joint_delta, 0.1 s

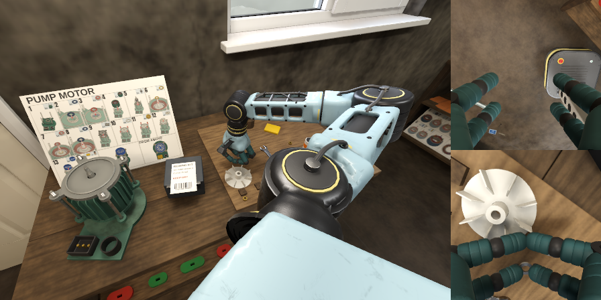R joints 90 116 -104 120 83 -77 11, 273 -500 49, 0 0 -100, 99 -11 0, 0, tips 18 -6 109, 19 7 109, -19 10 109, -19 -11 110. L joints 126 102 -99 128 -78 115 -60, 303 400 242, 0 0 -100, 0 -100 0, 56, tips 19 36 131, 19 -36 131, -19 -37 131, -19 36 131. Torso joints 619. Base. Head -62 45. Camera 89 -72 562, 33 -63 -70, -89 -47 0

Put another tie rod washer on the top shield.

R500464523514510480423501t500501499i500498498m500496498r500504497 L500500500500500500500499t500500500i500500500m500500500r500500500 B500500500
